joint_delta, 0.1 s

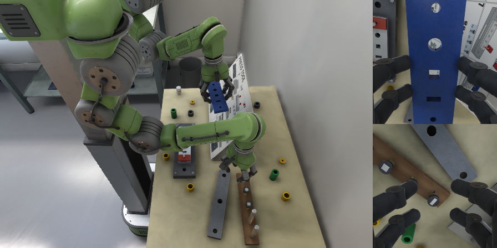R joints 4 -30 60 81 122 146 -16, 409 -220 151, -1 0 -100, -69 73 0, 35, tips 18 -26 146, 18 25 146, -18 25 146, -18 -26 147. L joints -35 -52 93 84 104 163 -29, 336 28 282, 11 -4 -99, 98 18 11, 45, tips 18 30 146, 18 -31 146, -18 -31 146, -18 30 146. Torso joints 831. Base. Camera 298 -644 927, -8 63 -77, 100 7 -5

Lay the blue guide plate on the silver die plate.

R500500498502502498502499t500500500i500500500m500500500r500501499 L429495516445524488403486t500467486i500547477m500547477r500455478 B500500500
